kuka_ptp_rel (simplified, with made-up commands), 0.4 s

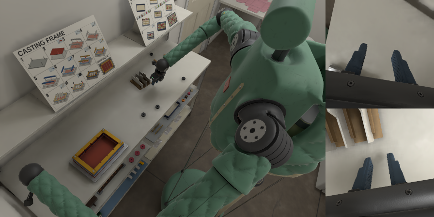R joints 5 77 -48 114 39 -57 84, 496 -547 867, 20 -14 -97, -58 -82 0, 27. L joints 40 38 -45 79 52 -90 -75, 844 360 936, -1 0 -100, 98 -19 -1, 46. Torso joints 942. Base. Camera 389 625 2027, 1 -63 -78, -98 -15 12

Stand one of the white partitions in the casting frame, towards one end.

R: PTP_REL {A1 0.36, A2 -0.23, A3 0.14, A4 -0.43, A5 0.66, A6 -0.05, A7 -0.52}
